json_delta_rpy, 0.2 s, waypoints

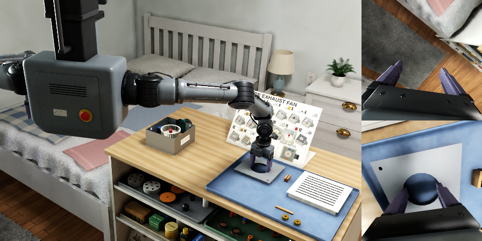R 382 -672 23, 1 0 -100, -43 -90 0, 72. L 331 401 181, 1 0 -100, 0 -100 0, 94. Base. Camera -1196 -618 1004, 88 18 -44, 21 -98 2

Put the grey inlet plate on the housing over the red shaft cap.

{"right": {"position": {"x": 3.1, "y": 11.3, "z": 23.0}, "rotation": {"roll": 0.0, "pitch": 0.0, "yaw": -2.0}, "grip": 0.87}, "left": {"position": {"x": 0.1, "y": 0.1, "z": -0.1}}, "base": {"forward": 0.1, "left": -0.2, "turn_left": 0.0}}
